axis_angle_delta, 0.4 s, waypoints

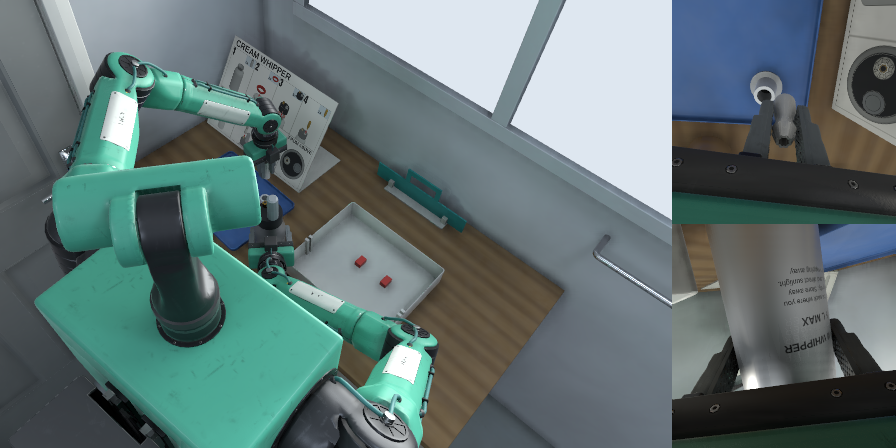R 502 290 107, 69 66 -30, -69 72 0, 79. L 643 427 123, 1 0 -100, 97 -23 1, 21. Base. Camera -99 -277 1270, 51 31 -80, 60 -79 7

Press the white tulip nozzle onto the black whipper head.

right position: 0.0 0.0 0.0; rotation: -0.98 -0.17 -0.11 0.2; gripper: 6.9
left position: -7.9 -6.9 10.5; rotation: -0.03 0.12 -0.99 4.5; gripper: 0.0
base: 0.0 0.0 0.0
